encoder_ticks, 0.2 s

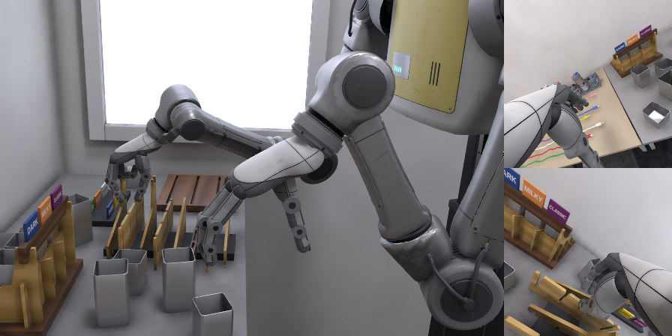R joints 10 16 -8 109 1 -81 27, 597 -333 130, 2 0 -100, 97 -23 2, 17, tips 16 34 134, 26 68 136, 7 67 135, -11 43 72. L joints 7 -2 -17 144 -12 -115 11, 444 200 261, 0 0 -100, -100 0 0, 104, tips 9 10 133, 25 -112 135, 6 -113 135, -11 -113 131. Torso joints 812. Base. Camera 599 777 560, -23 -92 -31, -97 23 4
2162,2231,1962,3284,2061,1123,2357,17,16,34,134,26,68,136,7,67,135,-11,43,72,2131,2029,1853,3687,1908,736,2169,104,9,10,133,25,-112,135,6,-113,135,-11,-113,131,812,0,0,2048

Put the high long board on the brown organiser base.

2152,2226,1958,3258,2054,1159,2358,18,16,34,135,26,67,135,7,67,135,-11,43,72,2131,2028,1854,3687,1908,736,2169,104,9,10,133,25,-112,135,6,-113,135,-11,-113,131,812,0,0,2048
